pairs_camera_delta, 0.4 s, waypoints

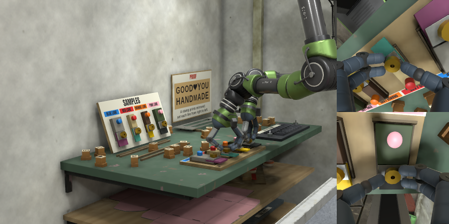R 307 112 1833, 4 98 22, 45 -21 87, 22, tips 0 -21 128, 12 17 130, -12 20 130. L 204 136 1686, 7 98 17, -97 11 -20, 23, tips 0 20 128, 12 -21 130, -12 -18 130. Base. Camera 435, -1 -99 -16

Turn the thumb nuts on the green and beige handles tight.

R: position x=-2 y=+0 z=+0 rotation rx=-1.1 ry=-32.3 rz=-5.0 grip=-2 thumb thumb_x=+0 thumb_y=-2 thumb_z=+1 index index_x=+0 index_y=-3 index_z=+1 middle middle_x=+0 middle_y=-5 middle_z=+1 | L: position x=-3 y=+0 z=+1 rotation rx=-0.8 ry=-32.4 rz=-4.4 grip=-8 thumb thumb_x=+0 thumb_y=-4 thumb_z=+2 index index_x=+0 index_y=+6 index_z=+0 middle middle_x=+0 middle_y=+4 middle_z=+1 | base forward=+0 left=+0 turn_left=+0.0
